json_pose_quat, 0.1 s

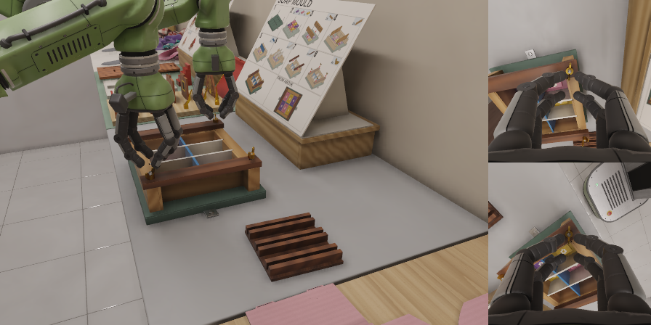R 424 -95 116, 0 0 -100, -84 55 0, 12, tips 19 -14 147, 18 14 147, -18 14 146, -18 -14 146. L 604 93 116, 0 0 -100, 97 -23 0, 11, tips 19 14 147, 18 -13 146, -18 -14 147, -18 14 147. Base. Camera 351 -714 407, 33 83 -45, 93 -37 -1
{"right": {"position": [0.424, -0.095, 0.116], "rotation": [0.001, -0.475, 0.880, 0.001], "gripper": 0.012, "thumb": [0.019, -0.014, 0.147], "index": [0.018, 0.014, 0.147], "middle": [-0.018, 0.014, 0.146], "ring": [-0.018, -0.014, 0.146]}, "left": {"position": [0.604, 0.093, 0.116], "rotation": [0.001, 0.784, 0.621, -0.001], "gripper": 0.011, "thumb": [0.019, 0.014, 0.147], "index": [0.018, -0.013, 0.146], "middle": [-0.018, -0.014, 0.147], "ring": [-0.018, 0.014, 0.147]}, "base": [0.000, 0.000, 0.000]}

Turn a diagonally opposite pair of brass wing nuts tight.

{"right": {"position": [0.415, -0.093, 0.120], "rotation": [0.001, -0.689, 0.724, -0.003], "ring": [-0.018, -0.015, 0.146]}, "left": {"position": [0.614, 0.093, 0.121], "rotation": [0.001, 0.593, 0.805, -0.001], "gripper": 0.013, "thumb": [0.019, 0.015, 0.146], "index": [0.018, -0.015, 0.146], "middle": [-0.018, -0.015, 0.147]}}
